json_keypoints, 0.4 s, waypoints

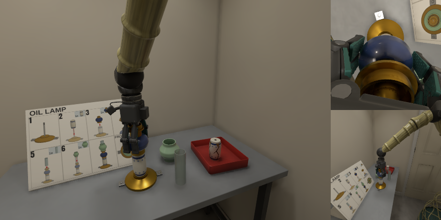R 840 -3 156, 1 1 -100, 81 -58 0, 80. Base. Camera 352 82 422, 88 -36 -30, -39 -92 -5
{"arm": {"points": [838.3, -3.5, 275.7, 798.7, 26.5, 155.5, 880.4, -31.7, 155.9]}, "base": [0.0, 0.0, 0.000]}

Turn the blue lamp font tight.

{"arm": {"points": [838.5, -3.6, 275.4, 793.9, 29.9, 155.2, 885.5, -35.3, 155.6]}, "base": [0.2, 0.0, 0.000]}
